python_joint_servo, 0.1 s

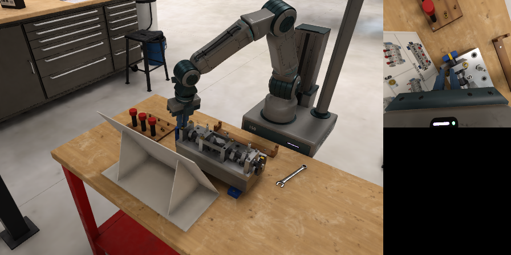R joints -6 27 -30 97 4 59 -93, 538 -182 175, -5 -16 -98, -94 34 -1, 12. Torso joints 503. Base. Camera 1190 402 783, -63 -52 -58, -64 77 0
arm.servo_j([-0.100, 0.471, -0.520, 1.687, 0.063, 1.030, -1.623])
arm.gripper.move(0.012)
torso.move(0.503)
base.move(0.000, 0.000, 0.000)

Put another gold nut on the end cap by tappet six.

arm.servo_j([-0.122, 0.505, -0.564, 1.653, 0.103, 1.087, -1.405])
arm.gripper.move(0.000)
